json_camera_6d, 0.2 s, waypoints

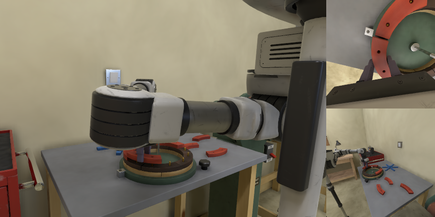R -64 159 722, -2 99 15, 40 -13 91, 37. Base. Camera 351, 3 -99 -15
{"arm": {"position": [-0.064, 0.159, 0.722], "rotation": [-0.916, -0.083, 0.392, 0.400, -0.130, 0.907], "gripper": 0.037}, "base": [0.000, 0.000, 0.000]}

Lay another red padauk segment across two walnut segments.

{"arm": {"position": [-0.064, 0.169, 0.725], "rotation": [-0.916, -0.083, 0.392, 0.400, -0.131, 0.907], "gripper": 0.000}, "base": [0.000, 0.000, 0.000]}
